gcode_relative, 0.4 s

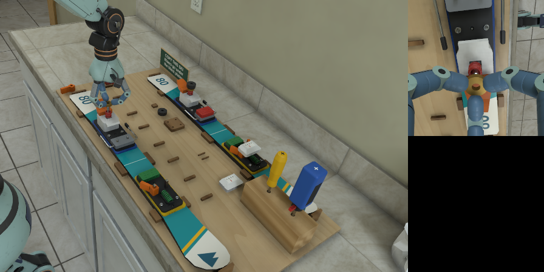R 354 83 115, -1 -4 -100, -81 58 -1, 18, tips 0 -18 132, 15 8 132, -15 8 132. Base. Camera -25 -763 750, 53 58 -62, 80 -59 13

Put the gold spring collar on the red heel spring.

G91 G1 X0.4 Y0.0 Z-10.9 A0.0 B0.0 C0.0 S3.4
M100 (index) 1.2 0.2 0.7
